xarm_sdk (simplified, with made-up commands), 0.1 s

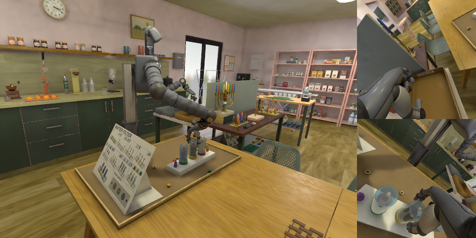R 316 -487 908, 1 0 -100, -51 86 -1, 58, tips 14 10 125, 24 83 126, 6 83 126, -10 40 65, -21 39 59. L 460 319 1018, 0 0 -100, -86 51 0, 28, tips 16 -17 107, 16 -77 108, 6 -44 74, -10 -40 66, -21 -39 59. Base. Camera 56 -1550 1361, 14 95 -27, 99 -14 3
right.set_servo_cartesian([315.7, -487.2, 908.2, -179.7, 0.5, -149.6])
right.set_gripper_position(514)
right.move_thumb(14.4, 10.0, 124.5)
right.move_index(23.9, 82.8, 125.7)
right.move_middle(6.2, 83.4, 125.8)
right.move_ring(-9.7, 39.6, 65.5)
right.move_little(-21.0, 39.4, 59.2)
left.set_servo_cartesian([460.1, 319.5, 1018.0, 179.9, -0.2, -120.7])
left.set_gripper_position(250)
left.move_thumb(16.4, -17.1, 106.5)
left.move_index(16.1, -77.2, 107.7)
left.move_middle(6.2, -43.5, 74.1)
left.move_ring(-9.8, -40.5, 66.1)
left.move_little(-21.0, -39.3, 59.4)
base.move(0.0, 0.0, 0.0)

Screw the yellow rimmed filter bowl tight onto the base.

right.set_servo_cartesian([316.1, -486.4, 908.0, -180.0, -0.1, -122.6])
right.set_gripper_position(513)
right.move_thumb(14.3, 9.8, 124.5)
right.move_index(23.9, 83.0, 125.7)
right.move_middle(6.2, 83.8, 125.8)
right.move_ring(-9.7, 40.6, 66.0)
right.move_little(-20.8, 39.4, 59.3)
left.set_servo_cartesian([460.1, 320.0, 1017.8, 179.9, -0.2, -120.7])
left.set_gripper_position(249)
left.move_thumb(16.4, -16.7, 106.3)
left.move_index(15.9, -76.5, 107.4)
left.move_middle(6.3, -43.5, 73.6)
left.move_ring(-9.8, -40.6, 65.6)
left.move_little(-20.7, -39.3, 59.3)
base.move(0.1, 0.0, 0.0)
